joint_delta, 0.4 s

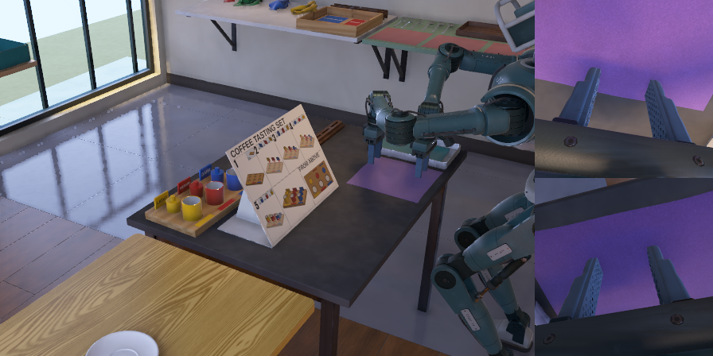R joints 99 -19 -107 86 -80 71 -78, 295 174 53, 1 0 -100, 0 100 -1, 46. L joints 84 40 -92 99 85 -86 60, 466 165 55, -1 1 -100, 0 100 1, 46. Torso joints 292. Base. Camera -245 2008 1007, 47 -75 -47, -85 -53 0

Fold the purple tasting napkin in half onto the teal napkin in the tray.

R475495473491481479501500 L472499491486480527486500 B500500500
